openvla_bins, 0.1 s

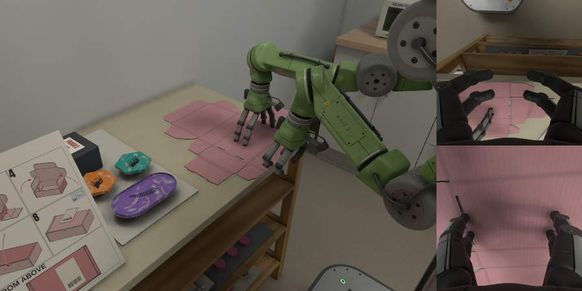R 123 -48 1112, -2 82 58, -67 42 -61, 126, tips 18 -74 147, 18 76 146, -18 76 146, -18 -74 147. L 171 52 906, -15 73 66, -67 42 -61, 49, tips 18 33 132, 18 -31 131, -18 -31 131, -18 31 131. Base. Camera 603, 1 -82 -57

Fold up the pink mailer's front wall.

137 127 130 128 129 128 243 128 128 128 128 127 129 128 127 128 128 128 128 128 128 128 128 128 128 86 128 128 129 128 128 128 128 128 128 128 128 128 128 128 128
